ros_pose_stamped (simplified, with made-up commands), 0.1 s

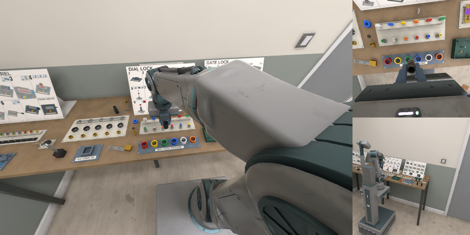R 354 149 167, 14 -1 -99, 0 -100 1, 21. Base. Head -7 46. Camera 3 141 562, 69 -8 -72, -11 -99 0
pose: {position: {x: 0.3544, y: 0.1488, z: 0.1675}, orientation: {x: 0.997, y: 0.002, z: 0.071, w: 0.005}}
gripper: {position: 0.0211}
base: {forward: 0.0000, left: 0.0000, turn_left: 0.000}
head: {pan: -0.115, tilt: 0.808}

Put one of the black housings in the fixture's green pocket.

pose: {position: {x: 0.3450, y: 0.1630, z: 0.1244}, orientation: {x: 0.997, y: 0.003, z: 0.071, w: 0.004}}
gripper: {position: 0.0002}
base: {forward: 0.0000, left: 0.0000, turn_left: 0.001}
head: {pan: -0.114, tilt: 0.808}
